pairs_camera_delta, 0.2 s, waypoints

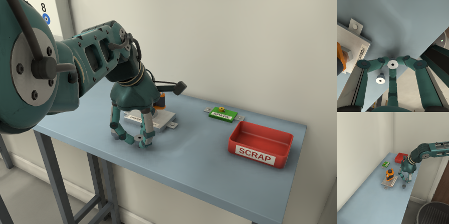R -65 58 617, 1 85 52, -45 47 -76, 19, tips 0 -19 152, 16 9 152, -15 9 152. Base. Camera 393, -1 -85 -52

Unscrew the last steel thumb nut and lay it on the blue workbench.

position x=+0 y=+0 z=+0 grip=-14 thumb thumb_x=+0 thumb_y=+4 thumb_z=-1 index index_x=-4 index_y=-2 index_z=-2 middle middle_x=+4 middle_y=-1 middle_z=-1 | base forward=+0 left=+0 turn_left=+0.0
